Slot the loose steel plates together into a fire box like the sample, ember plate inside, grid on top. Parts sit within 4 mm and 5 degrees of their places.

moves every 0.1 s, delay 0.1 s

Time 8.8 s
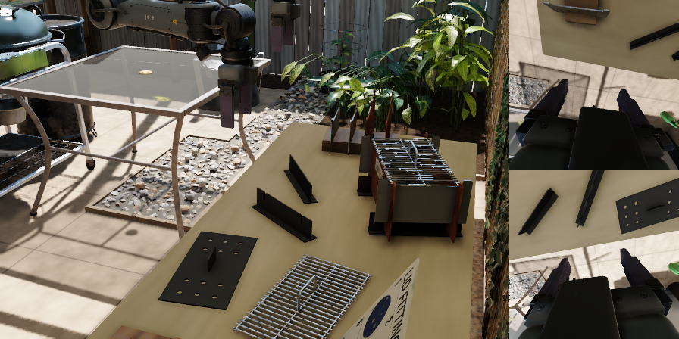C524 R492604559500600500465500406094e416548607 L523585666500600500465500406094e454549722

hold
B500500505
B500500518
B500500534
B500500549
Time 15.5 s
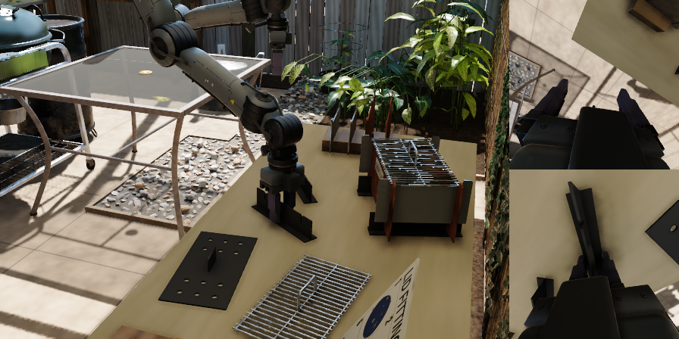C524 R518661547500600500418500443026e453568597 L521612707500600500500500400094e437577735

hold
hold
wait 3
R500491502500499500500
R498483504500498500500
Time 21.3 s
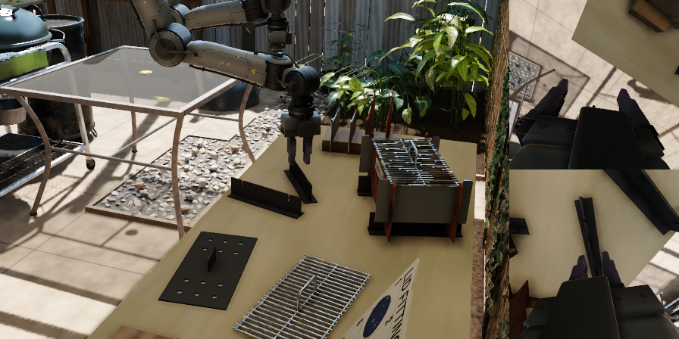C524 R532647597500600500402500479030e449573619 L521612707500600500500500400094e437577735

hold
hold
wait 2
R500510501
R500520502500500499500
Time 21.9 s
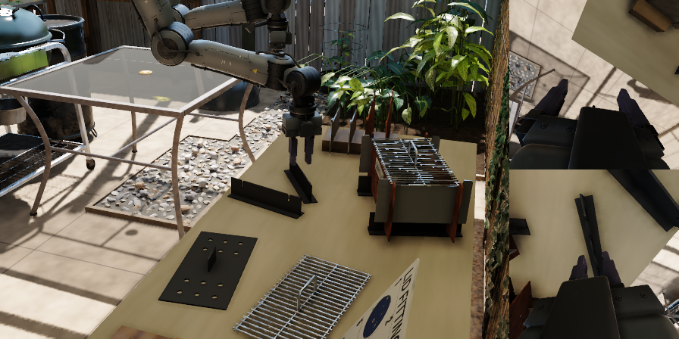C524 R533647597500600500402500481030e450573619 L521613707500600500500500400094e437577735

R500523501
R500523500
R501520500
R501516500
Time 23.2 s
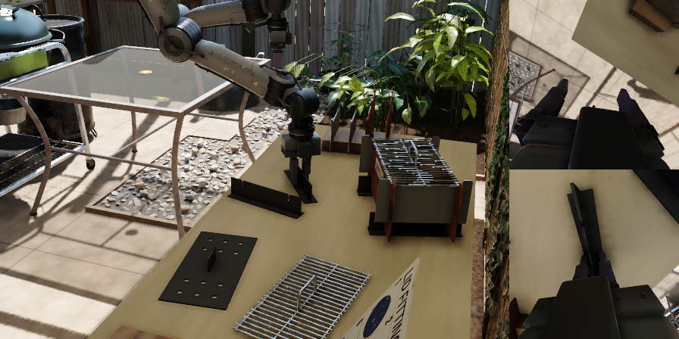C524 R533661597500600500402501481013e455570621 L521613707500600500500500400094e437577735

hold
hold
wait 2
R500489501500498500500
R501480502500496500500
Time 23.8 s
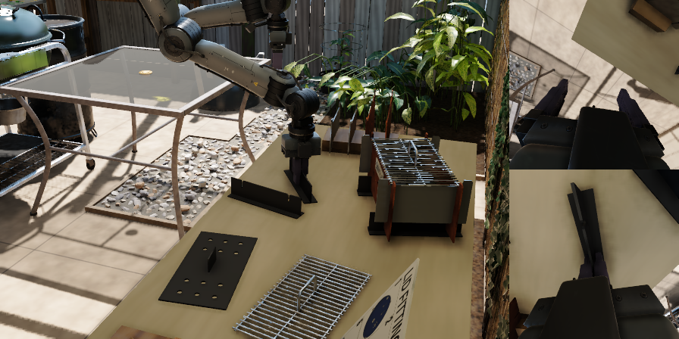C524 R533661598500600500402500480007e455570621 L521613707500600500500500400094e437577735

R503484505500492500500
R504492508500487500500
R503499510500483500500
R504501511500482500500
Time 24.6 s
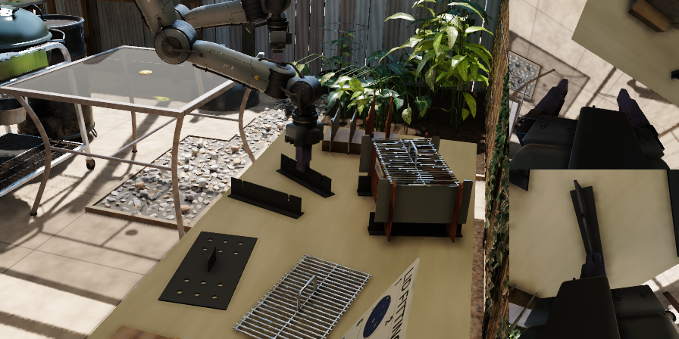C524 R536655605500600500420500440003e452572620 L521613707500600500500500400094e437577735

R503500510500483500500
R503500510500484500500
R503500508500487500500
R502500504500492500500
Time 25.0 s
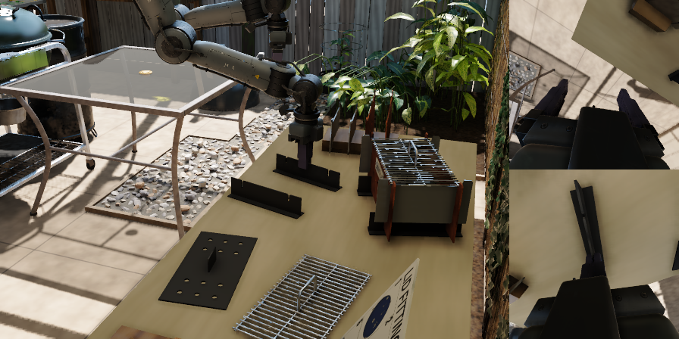C524 R537655609500600500438500422003e452572620 L521613707500600500500500400094e437577735

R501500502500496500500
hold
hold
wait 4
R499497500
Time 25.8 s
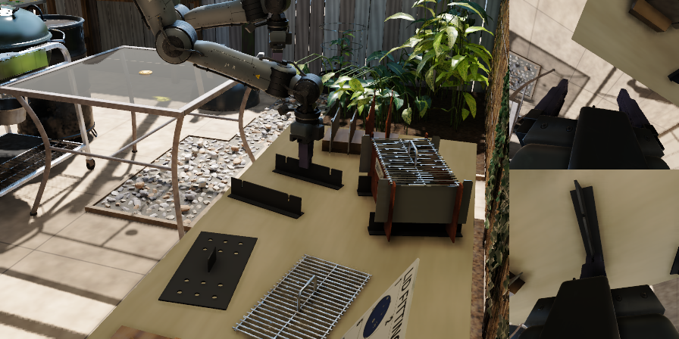C524 R538655610500600500442500419003e452572619 L521613707500600500500500400094e437577735

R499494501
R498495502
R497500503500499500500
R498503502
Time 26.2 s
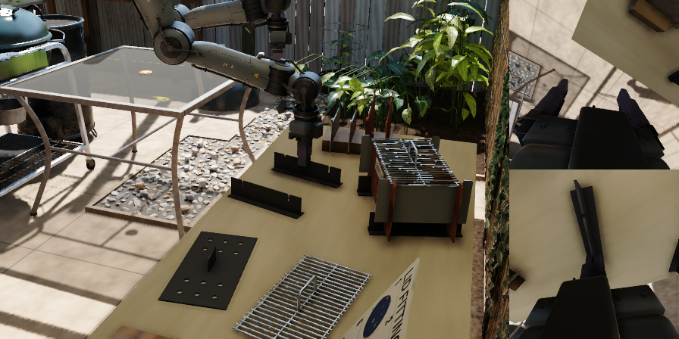C524 R536654611500600500442500418003e451572620 L521612707500600500500500400094e437577735

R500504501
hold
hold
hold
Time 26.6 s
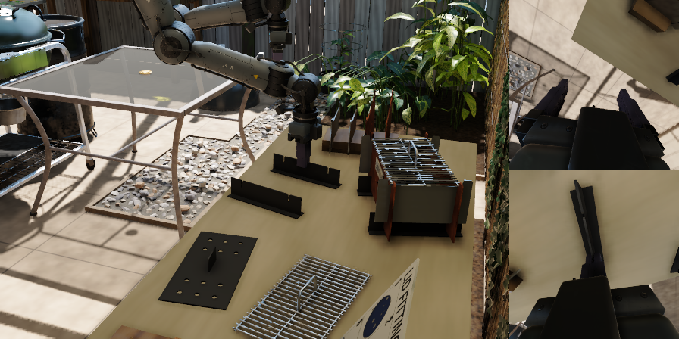C524 R536655611500600500443500418003e451572620 L521613707500600500500500400094e437577735

R500503500500500500527
hold
hold
hold
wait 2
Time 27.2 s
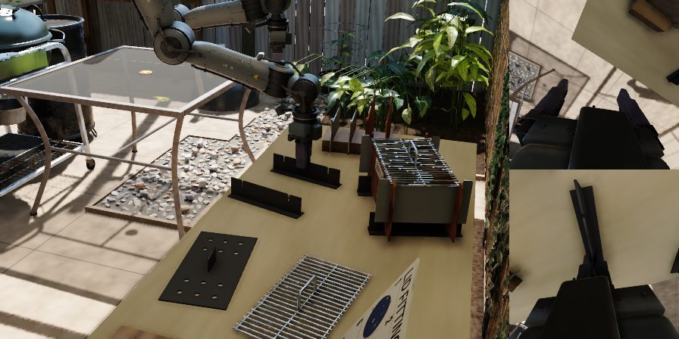C524 R536656611500600500443500418018e451572620 L521613707500600500500500400094e437577735

hold
hold
R499498500
R499489500
R500479500
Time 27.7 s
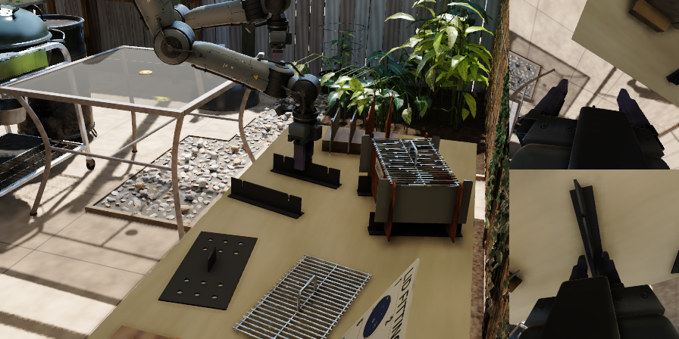C524 R536656611500600500443500418030e451572620 L521612707500600500500500400094e437577735

R501468499
R500460500
R500458500
R500462500
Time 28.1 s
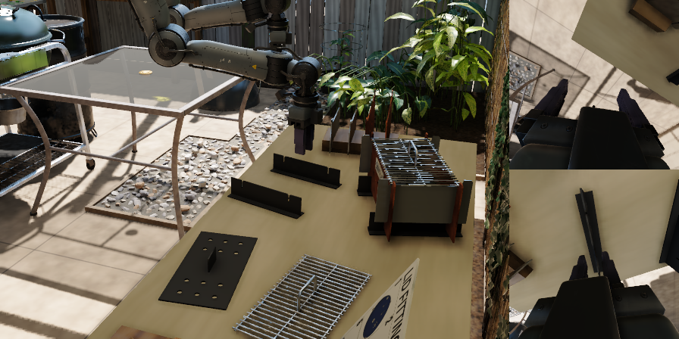C524 R536642611500600500443500418030e447574619 L521612707500600500500500400094e437577735

R500471500
R500481500
R500491500
hold
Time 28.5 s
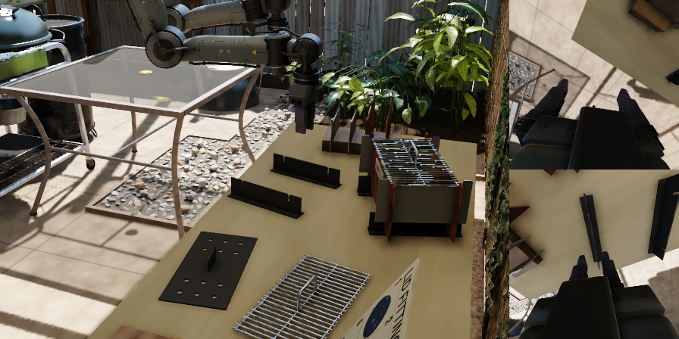C524 R536629611500600500443500418030e446574616 L521613707500600500500500400094e437577735

hold
hold
R500500500 B502503504
B506513518
B512525536
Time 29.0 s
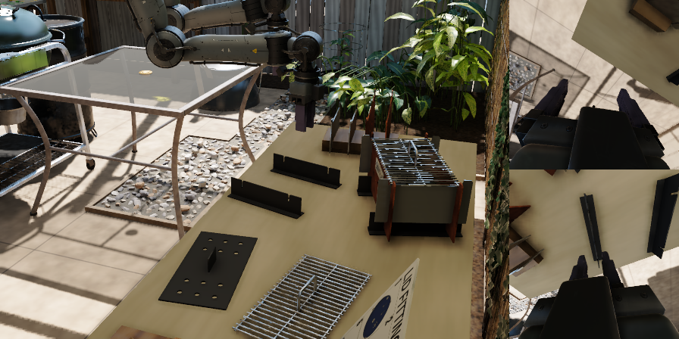C524 R536628612500600500443500418030e447574617 L521613708500600500500500400094e437577736

B517536550
B520542557
B520542558
B517536551
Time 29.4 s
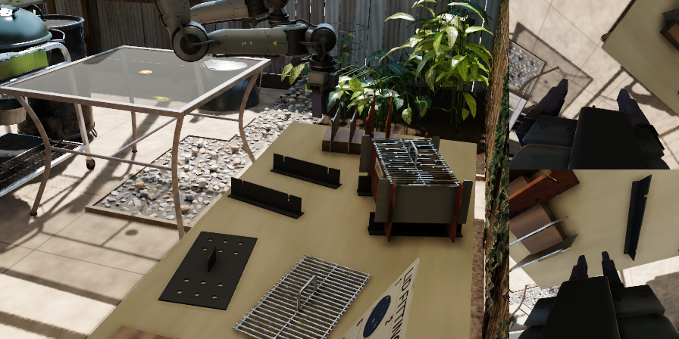C524 R552628646500600500455500410030e462574637 L523612738500600500514500401094e435577754

B512526537
B506513519
B504506510
B510511519
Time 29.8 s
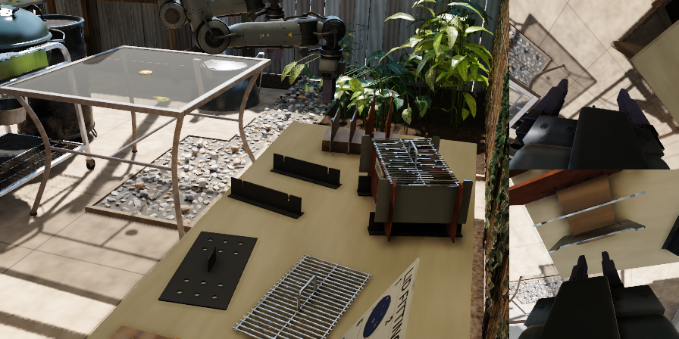C524 R560628676500600500466500406030e472574656 L520612765500600500526500403094e432577769

B520522536
B528531551
B531536558
B530536557
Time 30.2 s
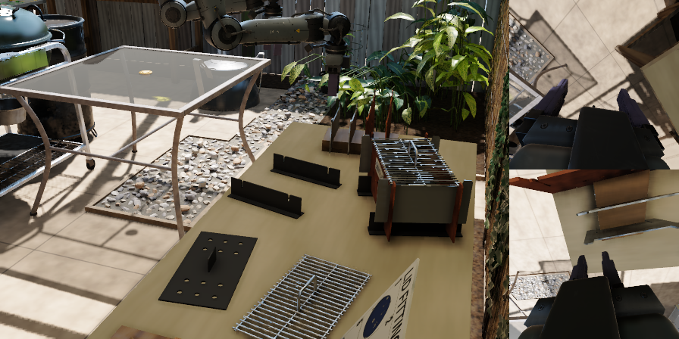C524 R568628700500600500476500403030e482574672 L519612784500600500535500407094e431577780

B526530548
B518521534
B508510516
hold
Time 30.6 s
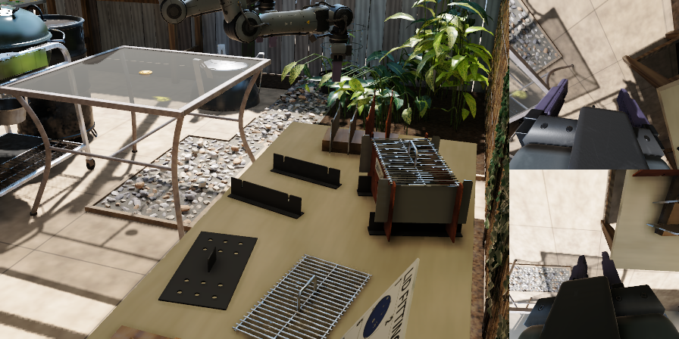C524 R574628740500600500491500400030e494574698 L514612816500600500549500413094e427577797

hold
hold
hold
hold
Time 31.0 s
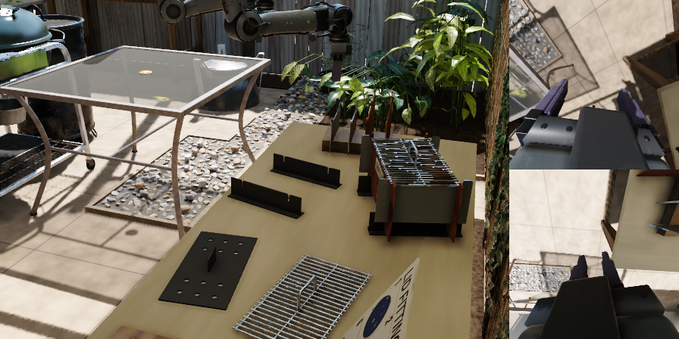C524 R574628739500600500491500400030e494574699 L513613815500600500549500413094e427577798

hold
R502499494500504500500
R503498487500509500500
R505498480500513500500
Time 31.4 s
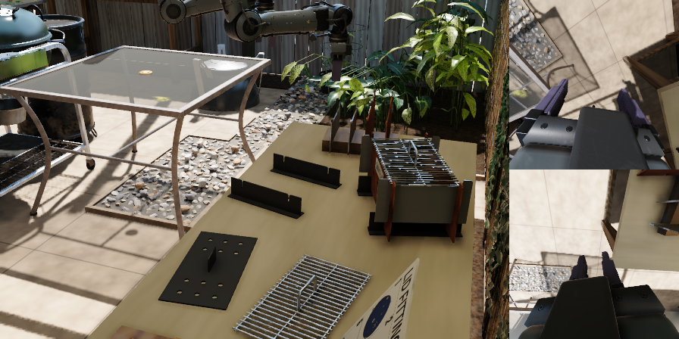C524 R574628739500600500489500401030e494574699 L513613815500600500549500413094e427577798

R506498476500516500500
R506497475500517500500
R506497474500517500500
R506498474500517500500
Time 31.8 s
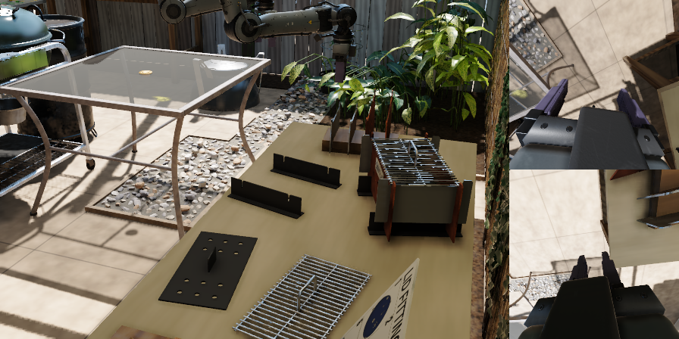C524 R577627729500600500466500406030e494574696 L513613815500600500549500413094e427577798

R506498474500517500500
R507497474500518500500
R507496474499518500500
R507496475499517500500
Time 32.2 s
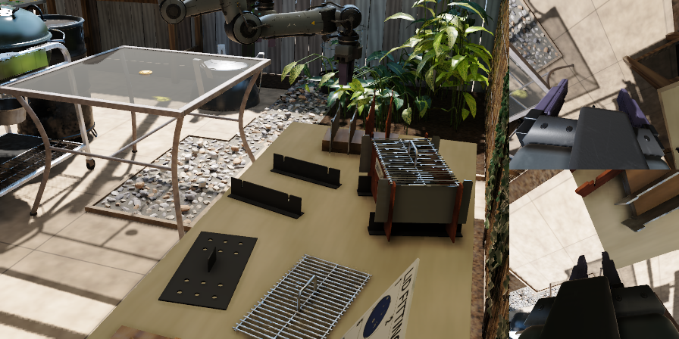C524 R580626717500600501442500419030e494575692 L513613815500600500549500413094e427577798

R507497474500517500500
R507497474500517500500
R506497474500517500500
R506497474500518500500
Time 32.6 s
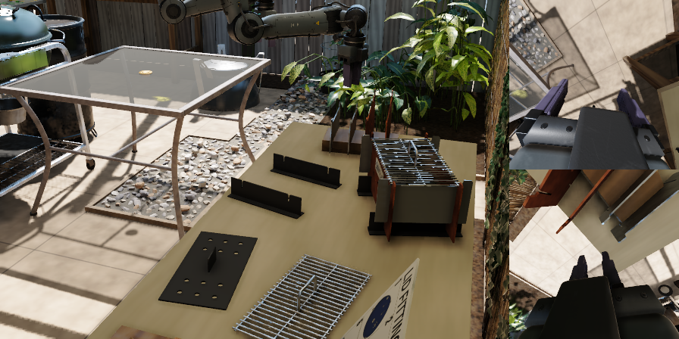C524 R583624705500600500422500437030e496574689 L513613815500600500549500413094e427577798

R506498474500518500500
R507498474500517500500
R507498475500517500500
R507498474499517500500
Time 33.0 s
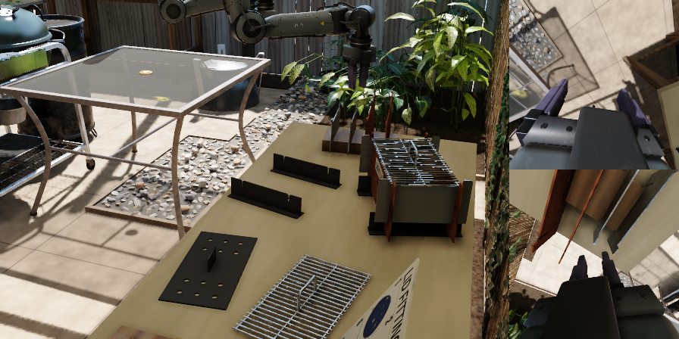C524 R585623694500600501408500460030e498573686 L513613815500600500549500413094e427577798

R506499474499517500500
R506500474500518500500
R506500474500518500500
R507502474500517500500
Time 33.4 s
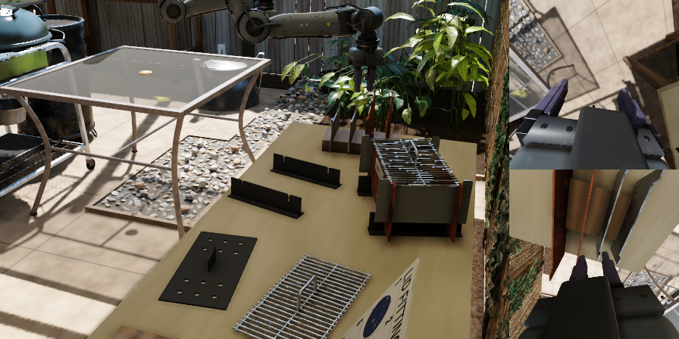C524 R588623682500600500401500487030e502572683 L513613815500600500549500413094e427577798

R507504475500517500500
R506506476500516500500
R506506477499515500500
R504505483499512500500
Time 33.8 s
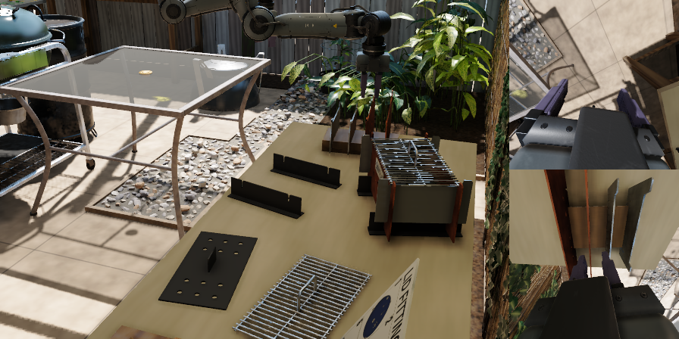C524 R591624671500600501401500513030e506570682 L513613815500600500549500413094e427577798

R503503489500507500500
R501502495500503500500
R500500498
hold
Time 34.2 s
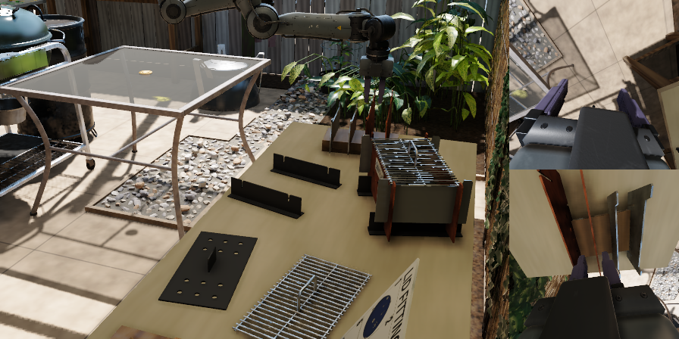C524 R593626665500600500403500526030e509568682 L513613815500600500549500413094e427577798

hold
hold
R500507499500501500500
R501514499500502501500
R501518500
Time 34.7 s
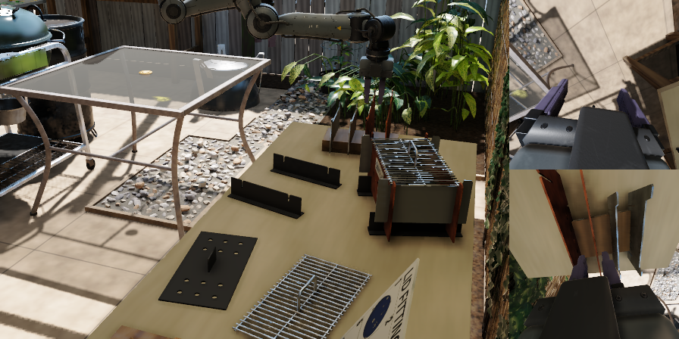C524 R593627665500600500404500527030e509568682 L513613815500600500549500413094e427577798

R501519500
R499521499
R499521500
R500518500
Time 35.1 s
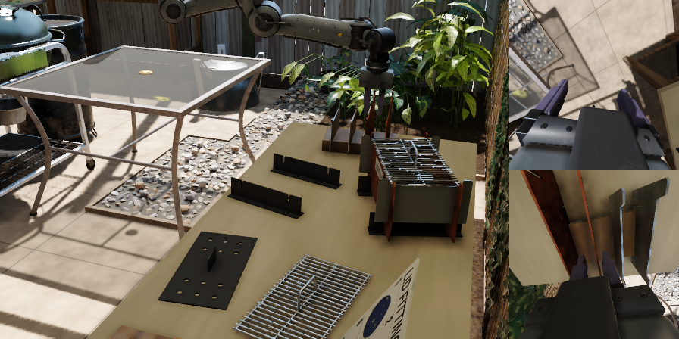C524 R593636664499600500404499528030e511567686 L513613815500600500549500413094e427577798

R500513500
R501507500
hold
R500500500
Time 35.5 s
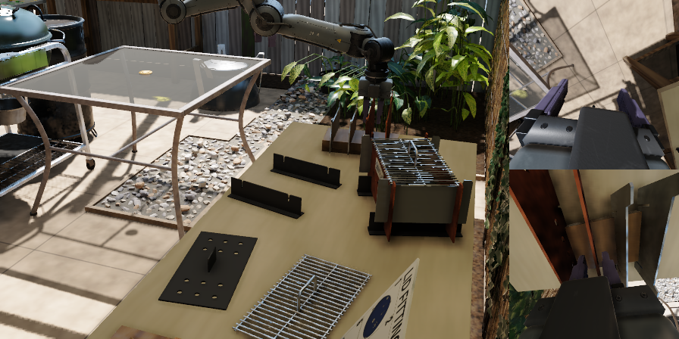C524 R593642665499600500404499528030e512567688 L513613815500600500549500413094e427577798

R499500500500500500470
hold
hold
hold
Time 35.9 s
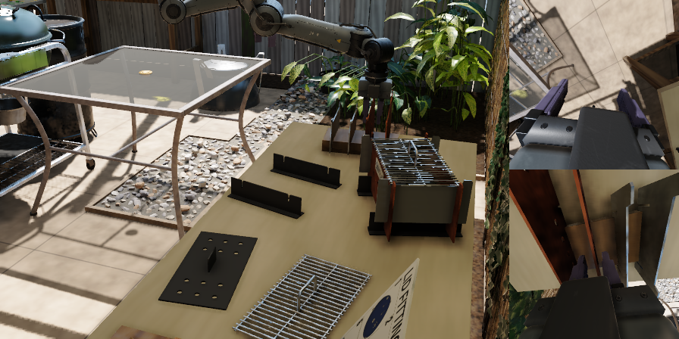C524 R593642665499600500404499528029e512567688 L513613815500600500549500413094e427577798

hold
hold
hold
hold
R500490500
